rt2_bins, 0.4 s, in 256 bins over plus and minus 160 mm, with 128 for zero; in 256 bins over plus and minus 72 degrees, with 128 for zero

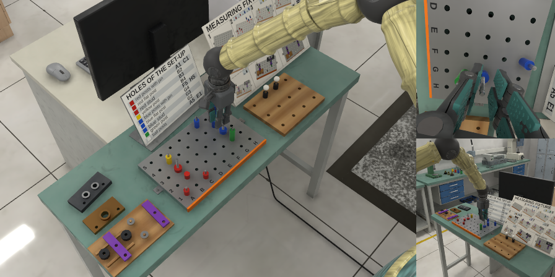R 850 -248 104, 0 1 -100, 100 -7 0, 20. Camera 136 357 1212, 48 -38 -79, -64 -77 -3

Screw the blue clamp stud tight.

0 122 126 128 127 128 195 254
